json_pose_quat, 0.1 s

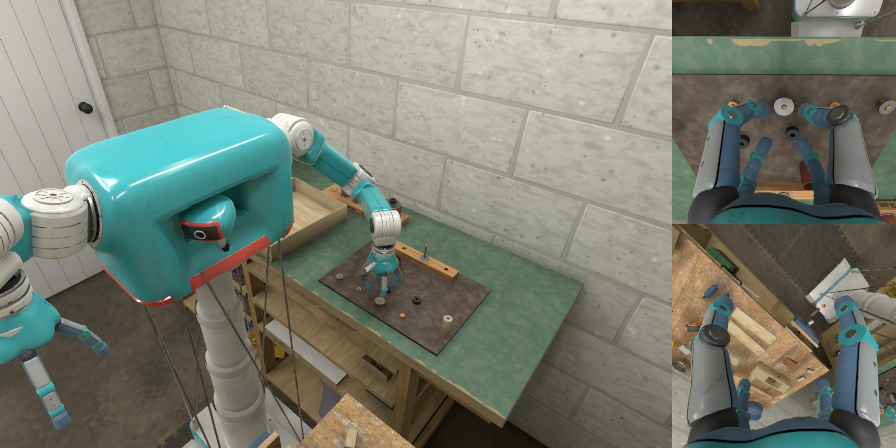R 298 -379 454, 1 -9 -100, 2 100 -9, 126, tips 0 -73 123, 72 0 123, 0 72 123, -72 0 123. L 297 359 84, 0 0 -100, -71 -71 0, 46, tips 0 30 123, 30 0 123, 0 -30 123, -30 0 123. Base. Camera 775 -360 901, -55 61 -58, 75 66 -1
{"right": {"position": [0.298, -0.379, 0.454], "rotation": [0.005, 0.011, 0.999, -0.044], "gripper": 0.126, "thumb": [0.000, -0.073, 0.123], "index": [0.072, 0.000, 0.123], "middle": [0.000, 0.072, 0.123], "ring": [-0.072, 0.000, 0.123]}, "left": {"position": [0.297, 0.359, 0.084], "rotation": [0.000, -0.924, 0.384, 0.000], "gripper": 0.046, "thumb": [0.000, 0.030, 0.123], "index": [0.030, 0.000, 0.123], "middle": [0.000, -0.030, 0.123], "ring": [-0.030, 0.000, 0.123]}, "base": [0.000, 0.000, 0.000]}

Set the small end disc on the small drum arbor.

{"left": {"position": [0.297, 0.359, 0.078], "thumb": [0.000, 0.029, 0.123], "index": [0.029, 0.000, 0.123], "ring": [-0.030, 0.000, 0.124]}}
